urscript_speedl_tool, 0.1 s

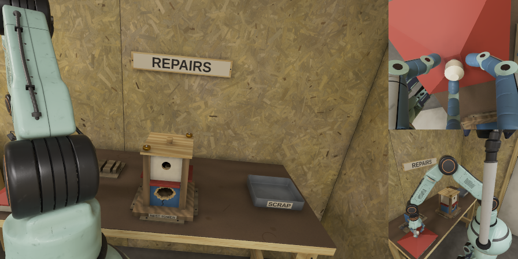R -541 496 715, 0 100 0, 75 -1 66, 43, tips 0 -29 146, 25 15 147, -26 16 146. Base. Camera 610, 3 37 93, 100 -9 0

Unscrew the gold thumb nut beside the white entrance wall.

speedl(in_tool([0.000, 0.001, -0.079, 0.00, 0.00, 0.00]), a=5)
rq_move(179)
set_thumb([0.000, 0.000, 0.011])
set_index([0.000, 0.000, 0.000])
set_middle([0.000, 0.000, 0.000])
set_base([0.000, 0.000, 0.00])
